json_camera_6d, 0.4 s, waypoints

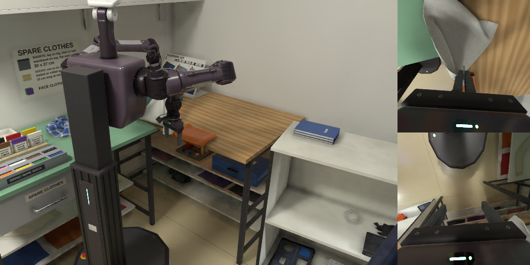R -136 37 1744, -5 87 50, -72 -38 59, 85. L -227 -251 2020, 21 93 31, 83 -34 45, 4. Base. Camera 1661, 2 -90 -43
{"right": {"position": [-0.136, 0.037, 1.744], "rotation": [-0.696, 0.326, -0.640, -0.716, -0.379, 0.586], "gripper": 0.085}, "left": {"position": [-0.227, -0.251, 2.020], "rotation": [-0.519, -0.161, 0.840, 0.829, -0.336, 0.448], "gripper": 0.004}, "base": [0.000, 0.000, 0.000]}

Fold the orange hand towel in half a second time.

{"right": {"position": [-0.131, 0.037, 1.758], "rotation": [-0.800, 0.320, -0.507, -0.589, -0.578, 0.564], "gripper": 0.079}, "left": {"position": [-0.226, -0.251, 2.020], "rotation": [-0.521, -0.160, 0.839, 0.827, -0.337, 0.450], "gripper": 0.002}, "base": [0.000, 0.000, 0.000]}
